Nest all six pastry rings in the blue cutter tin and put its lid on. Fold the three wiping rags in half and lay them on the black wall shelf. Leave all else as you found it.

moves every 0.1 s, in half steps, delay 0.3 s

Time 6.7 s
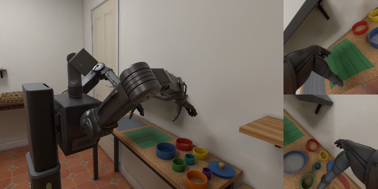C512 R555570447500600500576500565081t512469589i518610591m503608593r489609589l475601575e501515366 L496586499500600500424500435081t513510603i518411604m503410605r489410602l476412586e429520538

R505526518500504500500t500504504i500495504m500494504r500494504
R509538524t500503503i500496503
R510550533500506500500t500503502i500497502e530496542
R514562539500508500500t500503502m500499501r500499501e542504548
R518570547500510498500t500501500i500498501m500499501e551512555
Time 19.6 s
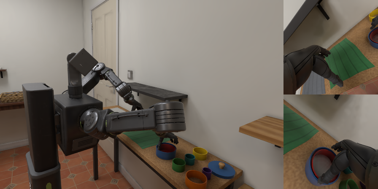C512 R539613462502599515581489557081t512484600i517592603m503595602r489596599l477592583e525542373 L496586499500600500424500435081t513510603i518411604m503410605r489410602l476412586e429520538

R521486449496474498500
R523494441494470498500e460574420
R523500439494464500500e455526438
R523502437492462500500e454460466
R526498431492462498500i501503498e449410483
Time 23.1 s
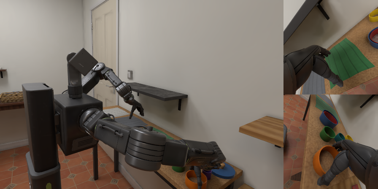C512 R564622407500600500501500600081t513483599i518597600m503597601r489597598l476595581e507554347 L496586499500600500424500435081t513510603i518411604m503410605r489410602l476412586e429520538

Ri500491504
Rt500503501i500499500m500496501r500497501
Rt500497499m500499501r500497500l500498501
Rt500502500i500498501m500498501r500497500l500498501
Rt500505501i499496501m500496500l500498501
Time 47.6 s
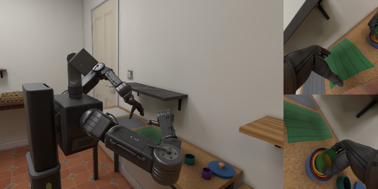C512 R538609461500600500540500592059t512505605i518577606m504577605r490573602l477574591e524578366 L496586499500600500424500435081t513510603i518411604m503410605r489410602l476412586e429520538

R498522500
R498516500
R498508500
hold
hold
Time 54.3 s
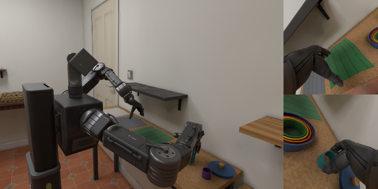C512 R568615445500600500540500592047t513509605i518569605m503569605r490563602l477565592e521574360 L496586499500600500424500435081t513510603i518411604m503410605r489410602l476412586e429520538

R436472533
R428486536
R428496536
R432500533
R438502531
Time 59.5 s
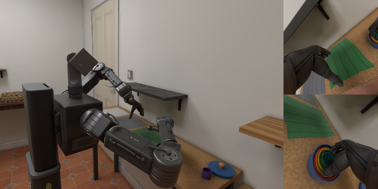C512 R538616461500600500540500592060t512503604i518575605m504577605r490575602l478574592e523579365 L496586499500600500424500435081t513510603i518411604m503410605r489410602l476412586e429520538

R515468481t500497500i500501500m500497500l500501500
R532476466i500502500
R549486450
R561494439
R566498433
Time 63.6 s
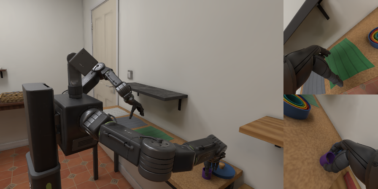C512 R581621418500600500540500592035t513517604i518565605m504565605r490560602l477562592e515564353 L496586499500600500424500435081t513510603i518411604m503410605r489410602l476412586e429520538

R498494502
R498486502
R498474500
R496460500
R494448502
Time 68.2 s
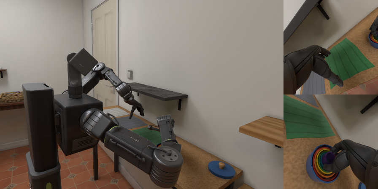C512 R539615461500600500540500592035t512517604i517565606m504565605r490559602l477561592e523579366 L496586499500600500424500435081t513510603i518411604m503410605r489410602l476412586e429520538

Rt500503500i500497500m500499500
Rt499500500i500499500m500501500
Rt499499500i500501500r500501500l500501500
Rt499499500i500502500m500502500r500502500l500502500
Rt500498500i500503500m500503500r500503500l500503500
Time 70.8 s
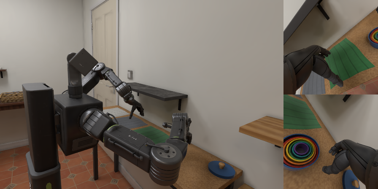C512 R559609452499600501551500586046t512510604i518568606m503569605r490569602l477571592e522575362 L496586499500600500424500435081t513510603i518411604m503410605r489410602l476412586e429520538

R588500459498516498500
R588500459500514498500
R586500460500514498500
R582502462500514498500
R576502464500514498500
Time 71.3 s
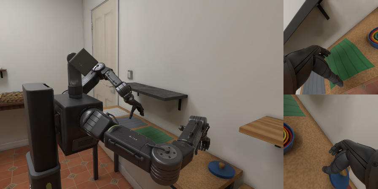C512 R579610443499600500561500580046t512510604i518568606m503569605r490569602l477571592e523575363 L496586499500600500424500435081t513510603i518411604m503410605r489410602l476412586e429520538

R568504467500512498500
R557510473
R547518478498506498500
R535526486
R523530489
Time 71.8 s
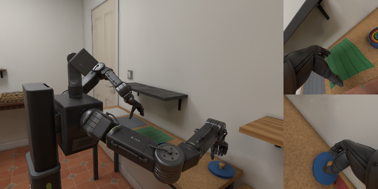C512 R597610435499600501568500573046t512510604i518568606m503569605r490569602l477571592e525578368 L496586499500600500424500435081t513510603i518411604m503410605r489410602l476412586e429520538

R512532495
R504530496
R500524500
R498520500500500500500
R496518502
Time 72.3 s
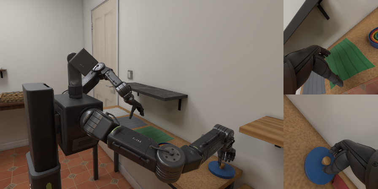C512 R603617432500600500569500572046t512510604i518568606m503569605r490569602l477571592e527581372 L496586499500600500424500435081t513510603i518411604m503410605r489410602l476412586e429520538

R496516500
hold
hold
hold
hold
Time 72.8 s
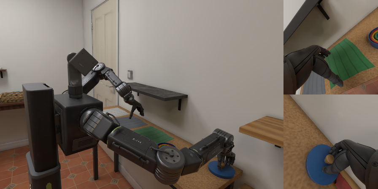C512 R603621432500600500569500572046t512510604i518568606m503569605r490569602l477571592e527583373 L496586499500600500424500435081t513510603i518411604m503410605r489410602l476412586e429520538

Rt500506500i500495500m500495500r500494500l500495500
Rt500511500i500489500m500489500r500489500l500489500
Rt500512500i500488500m500488500r500488500l500488500
Rt500511500i500488500m500488500r500488500l500489500
Rt500508500i500494500m500495500r500494500l500495500
Rt500503500i500495500m500495500r500495500l500495500
Ri500497499m500500499r500495500l500494500
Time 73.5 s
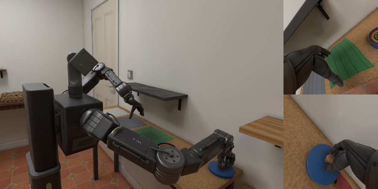C512 R603622432500600500569500572025t512520604i518558606m504558605r490558602l477560592e527583373 L496586499500600500424500435081t513510603i518411604m503410605r489410602l476412586e429520538

Rt501506498i500494498m500499499
Rt502513496i500492497m500498499
Rt502514495i500492497
Rt501513496i499491498m500497500r500498500l500498500
Rt501511497
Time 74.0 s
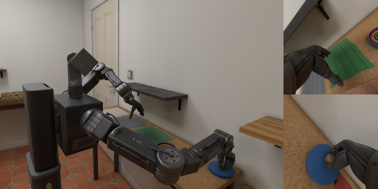C512 R603622432500600500569500572018t512523605i518553606m504554604r490550603l477552592e527583373 L496586499500600500424500435081t513510603i518411604m503410605r489410602l476412586e429520538

Ri499490497m500497499
hold
hold
R498490502
R496482502
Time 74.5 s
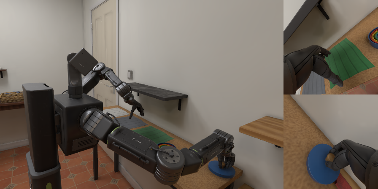C512 R603622432500600500569500572013t512527603i518553606m503552605r490548602l476549592e527583373 L496586499500600500424500435081t513510603i518411604m503410605r489410602l476412586e429520538

R488472505
R476468509500498500500
R459464516500494500500
R445462523500494500500
R430462528500492500500
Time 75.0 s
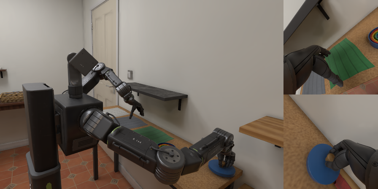C512 R603619432500600500569500572013t512526604i518552605m503552604r490548602l477549592e527582372 L496586499500600500424500435081t513510603i518411604m503410605r489410602l476412586e429520538

R424460532500492500500e487476471
R420460534500490500500e489476475
R420460534500490500500e491478480
R418466536500490502500e491482482
R416474536500492502500e493486486
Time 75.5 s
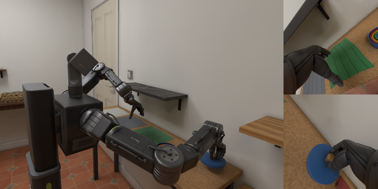C512 R592612437500600500566500575013t512526604i518552605m503552604r490548602l477549592e525579367 L496586499500600500424500435081t513510603i518411604m503410605r489410602l476412586e429520538

R414484538502492502500
R414492538500492502500
R412498537500492502500
R412500537500492502500
R414500536
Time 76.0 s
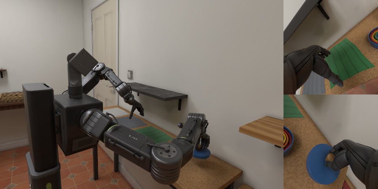C512 R575606445501600500561500579013t512526604i518552605m503552604r490548602l477549592e523574363 L496586499500600500424500435081t513510603i518411604m503410605r489410602l476412586e429520538

R418500536502494500500
R424500532502494500500
R432500531500494500500
R441500525500494502500t502511497m500497498
R447500523
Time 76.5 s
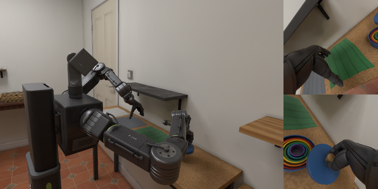C512 R557606453500600500557500582013t512526604i518552605m503552604r490548602l477549592e522574362 L496586499500600500424500435081t513510603i518411604m503410605r489410602l476412586e429520538

R453502520500496500500
R459504518
R467506514500498500500
R473506511
R478506509
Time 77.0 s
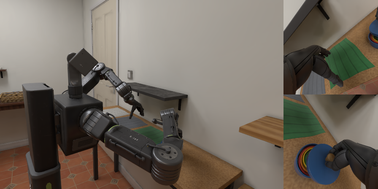C512 R544607459500600500554500584013t512526604i518552605m503551604r490548602l477549592e524577365 L496586499500600500424500435081t513510603i518411604m503410605r489410602l476412586e429520538

R482506507
hold
R492502502
hold
R496498500
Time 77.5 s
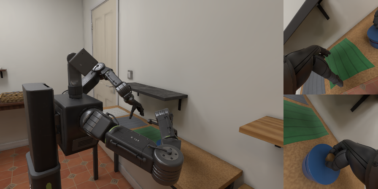C512 R539608461500600500554500584013t512526604i518552605m503551604r490548602l477549592e524579367 L496586499500600500424500435081t513510603i518411604m503410605r489410602l476412586e429520538

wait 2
R498500500502500500500
R496502500504500498500
R496504500
R496504500
R498504500
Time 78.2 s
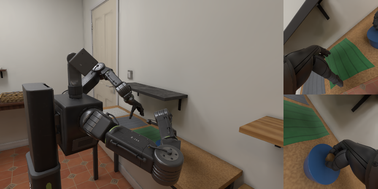C512 R539609461500600501554500584013t512526604i518552605m503551604r490548602l477549592e524579366 L496586499500600500424500435081t513510603i518411604m503410605r489410602l476412586e429520538

R498506500
R498506500
R498508500
R498508500
R498508500
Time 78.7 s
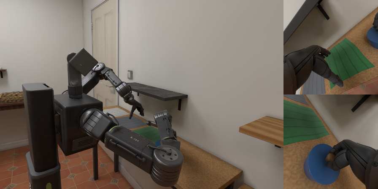C512 R539610461501600502553498584013t512526604i518552605m503551604r490548602l477549592e524579366 L496586499500600500424500435081t513510603i518411604m503410605r489410602l476412586e429520538

R498506500
R498506502
R496504502
hold
hold
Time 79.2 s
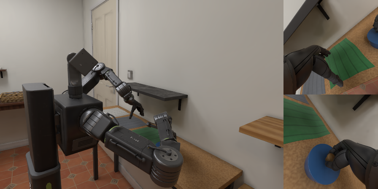C512 R539612461501600502554498584013t512526604i518552605m503551604r490548602l477549592e523579366 L496586499500600500424500435081t513510603i518411604m503410605r489410602l476412586e429520538

hold
R498500500
R498504500
R498506500
R498508500
R498508500
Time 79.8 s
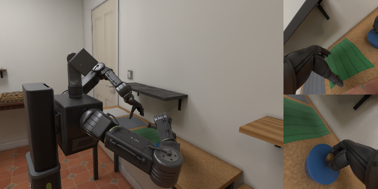C512 R539613461501600502554498584013t512526604i518552605m503551604r490548602l477549592e523579366 L496586499500600500424500435081t513510603i518411604m503410605r489410602l476412586e429520538

R498510500
R498512500
R498514500
hold
hold
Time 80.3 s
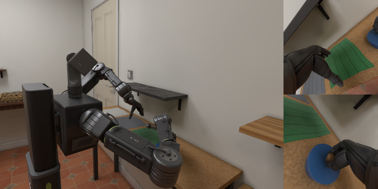C512 R539614461501600502554498584013t512527603i518552605m503552604r490548602l477549592e523580366 L495586499500600500424500435081t513510603i518411604m503410605r489410602l476412586e429520538

R498508500i499491498m500498500
R498504500
R498498500
R498494500
R498492500
R498490500
hold
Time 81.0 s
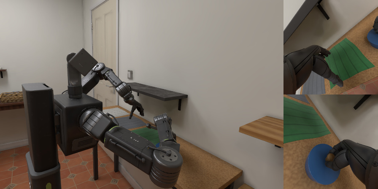C512 R539614461500600502553498584013t512526604i518552605m503552604r490548602l477549592e523580366 L496586499500600500424500435081t513510603i518411604m503410605r489410602l476412586e429521538

R496494500
hold
hold
R498492500
R498486500
R498482500
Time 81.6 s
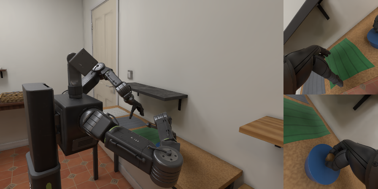C512 R539613461501600502553498584013t513526604i517553606m503552604r490548602l477549592e524579366 L496586499500600500424500435081t513510603i518411604m503410605r489410602l476412586e429520538

R498484500
R496488500
R496494500
R496500500
R498506500
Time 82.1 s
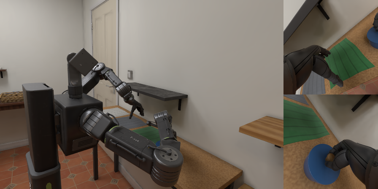C512 R539610461501600502554498584013t513526604i517553606m503552604r490548602l477549592e524579366 L496586499500600500424500435081t513510603i518411604m503410605r489410602l476412586e429520538

R498510500
R498512500
R498512500
R498512500t500511496
R498512500
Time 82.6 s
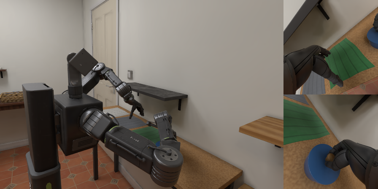C512 R539611461500600502553498584013t513526604i517553606m503552604r490548602l477549592e524579366 L496586499500600500424500435081t513510603i518411604m503410605r489410602l476412586e429520538

R496512500
R496512500
R496514500
R498516500
R498520500
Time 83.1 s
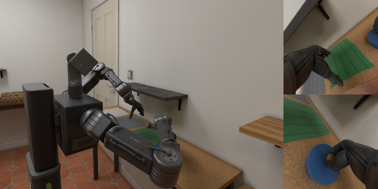C512 R539614461501600502554498584013t511526603i517553606m503552604r490548602l477549592e523579365 L496586499500600500424500435081t513510603i518411604m503410605r489410602l476412586e429520538

Rt503512497
hold
hold
R496514500
R496508498
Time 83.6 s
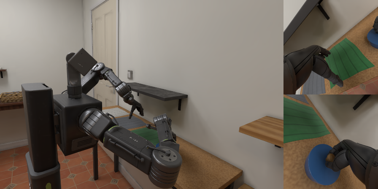C512 R539614461501600503554497584013t511526603i517552605m503551604r490548602l477549592e523579365 L495586499500600500424500435081t513510603i518411604m503410605r489410602l476412586e429520538

R496502498
R496498500
R496498500
hold
hold
Rt501510497i500493498
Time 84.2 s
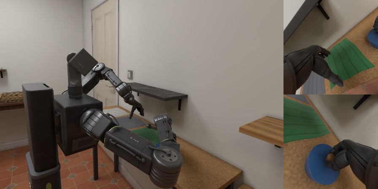C512 R539614461501600502554498584013t512526603i517552606m503552604r490548602l477549592e523580365 L496586499500600500424500435081t513510603i518411604m503410605r489410602l476412586e429520538

R498498500t500501501i500504501m501505501r500502501
Rt500487503i500516502m500516503r499513503l499507501
Rt500473502i500528501m500530502r499527502l498518501
Rt499468499i500528499m500532500r500533500l498529498
Rt500474497i500522496r501529497l500528495
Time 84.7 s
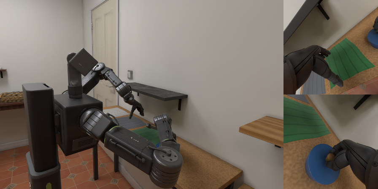C512 R539614461501600502554498584016t512525604i518554606m503554605r490549603l476549592e523579365 L496586499500600500424500435081t513510603i518411604m503410605r489410602l476412586e429520538

Rt501483496m500509499r501518497l502521493
Rm500504499r500509498l502511495
Rt501496499r500504499
Rl500503499
hold
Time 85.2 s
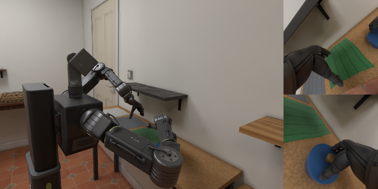C512 R539614461501600502554498584081t512491603i518585606m503588606r490588603l476584588e523580366 L496586499500600500424500435081t513510603i518411604m503410605r489410602l476412586e429520538

hold
R498496500
R498490500l500501499e500488500 Le506496500
R498482500e500480500 L496500500e508490502
R496474500e500472500 Le512486503
R496468500e500468500 L498502500e514482503
R496462500e500464500 Le516480501
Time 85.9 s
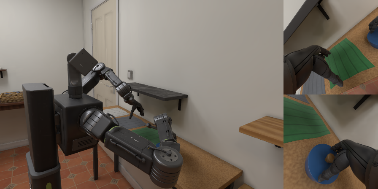C512 R539613461501600502553498584081t513489603i518585605m503589605r489590602l476587587e523579365 L496586499500600500424500435081t513510603i518411604m503410605r489410602l476412586e429520538

R498456500e500458500 Le518476503
R498452500e500454500 Le520474503
R498448500e500450502 Le522472503
R496446500e500448502 L496500500e524474501
R496446500e500448502 Le522474501
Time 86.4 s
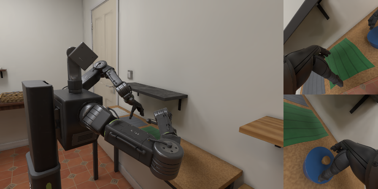C512 R539605461501600502554498584081t513489603i518586605m503589605r489590602l477585587e523570365 L496586499500600500424500435081t513510603i518411604m503410605r489410602l476412586e432515539

R498446500e500450502 Le522476501
R498448502e500450502 Le522476501
R498450502e500452502 Le520478501
R496456500e500456500 Le518480501
R496460500e500464500 L496498500e516484501
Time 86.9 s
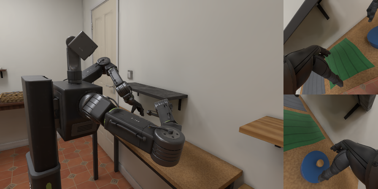C512 R539594461501600502554498584081t513489603i518586605m503589605r489590602l477586587e523558365 L496586499500600500424500435081t513510603i518411604m503410605r489410602l476412586e437509539

R496466500e500470500 Le512488501
R498474500e500476502 Le510490501
R498482500e500486498 L498496500
R498488500e500494498
Re502498504
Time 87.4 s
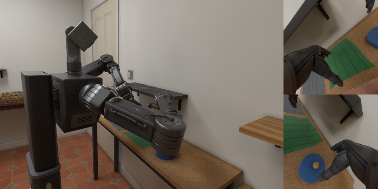C512 R539586461501600502554498584081t513489603i518586605m503589605r489590602l477586587e523551365 L496586499500600500424500435081t513510603i518411604m503410605r489410602l476412586e440506539

hold
hold
hold
hold
hold
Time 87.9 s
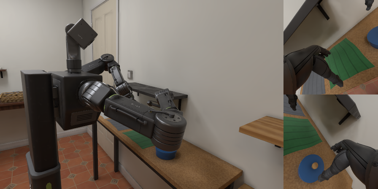C512 R539584461501600502554498584081t513489603i518586605m503589605r489590602l476587587e523549365 L496586499500600500424500435081t513510603i518411604m503410605r489410602l476412586e441505539

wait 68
R494504508500502500500t500510502i500496501m500496500r500496500l500497502 L498506508t500497501i500504501m500504500r500504500l500503502
R491510516500504500500t500515502i500490501m500491500r500490500l500492504 L497512518t500491501i500509501m500510500r500510500l500507504
R487520527500508500500t500516501i500489500m500488500r500488500l500490505 L498520530500502500500t500488501i500512501m500512500r500512500l500509504
R482528539500512500500t500512500m500488500r500488500l501490504 L498528542500504500500t500488500i500512500m500512500r500512500l501510504
R477536551500516500500t500504500i500493499m500489500r500490500l501496502 L499536554t500490500i500510500m500510500r500510500l501509503
R473544559500518500500t500503500i500496500m500495500r500495500l500496501e518548571 L501542562500504500500t500492500i500504500m500503500r500506500l500505502
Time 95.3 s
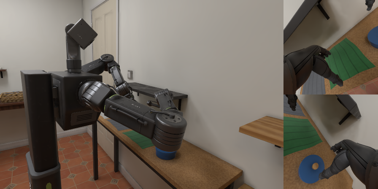C512 R538585462500600502555498584070t513499605i517580607m503583605r490583602l476582589e524552368 L496587501500600500424500435075t513505605i518418606m503417605r490417602l476416588e440506540

R471548565500520500500t500503500i500499500m500501500r500496500e522534579 L500546570500504500500t500498500m500501500r500501500l500503501
R470550569500522500500t500501500i500498500m500499500l499500500e524524583 L500550572500506498500t500495500i500502500m500501500r500501500
R470550571500522500500m500498500r500499500l500501499e521520589 L500552574500506498500t501486499i500508500m500505500r500501500
R470550571498522500500e517518591 L500550574502506498500t500498500i500501500m500501500e468544532
R470550571498520500500e517508595 L500550576t500503500i500499500m500501500e462560540
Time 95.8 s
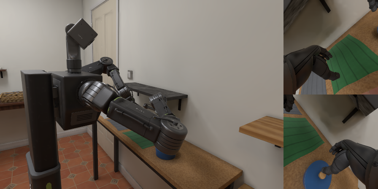C512 R534593473500600502563499577052t513508605i517572605m503573605r490572602l477572593e528560379 L497595511499600500422499437053t513493605i518428606m503426605r490428602l477426592e436511546

R470552569500520500500e517492597 L500550574502504500500e456574542
R473550567500520498500l499503499e515482595 L502550568500504500500
R477548561500518498500e512480587 L505548558
R488548547500514500500e504486572 L510548543500502498500
R500548536500508500500e501490554 L515548529e500550504
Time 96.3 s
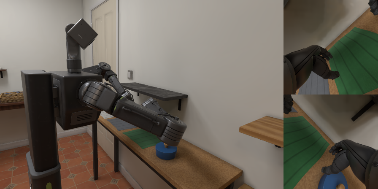C512 R528605489499600500576500565050t513508605i517571605m503571605r490571602l478570593e533561403 L498607529499600500420500441049t513491605i518430606m503429605r490428602l477427592e427524555

R511548525e502486538 L517544519e500556504
R513546517500502500500e501490528 L513542513
R511540511e499496518 L510536509
R508536506 L506532504
R504530502 L502524500
